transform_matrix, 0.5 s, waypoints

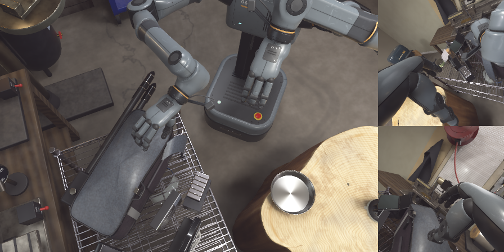R 721 -144 333, 53 -14 -84, 76 -37 54, 66, tips 17 6 124, 27 88 125, 6 88 125, -16 88 121. L 507 74 470, 0 0 -100, -100 0 0, 96, tips 17 13 122, 29 -106 123, 6 -107 125, -18 -107 121. Camera 970 107 1219, -34 -18 -92, -40 92 -3
right matrix: 0.388 0.757 0.525 0.721 0.917 -0.374 -0.140 -0.144 0.091 0.536 -0.839 0.333; gripper: 0.066; thumb: 0.017 0.006 0.124; index: 0.027 0.088 0.125; middle: 0.006 0.088 0.125; ring: -0.016 0.088 0.121
left matrix: 0.001 -1.000 -0.001 0.507 -1.000 -0.001 0.000 0.074 0.000 0.001 -1.000 0.470; gripper: 0.096; thumb: 0.017 0.013 0.122; index: 0.029 -0.106 0.123; middle: 0.006 -0.107 0.125; ring: -0.018 -0.107 0.121

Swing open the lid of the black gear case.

right matrix: 0.469 0.620 0.630 0.804 0.869 -0.453 -0.201 -0.112 0.160 0.641 -0.750 0.271; thumb: 0.017 0.005 0.123; index: 0.027 0.087 0.125; middle: 0.006 0.089 0.125; ring: -0.017 0.088 0.121
left matrix: 0.001 -1.000 -0.001 0.506 -1.000 -0.001 -0.002 0.074 0.002 0.001 -1.000 0.470
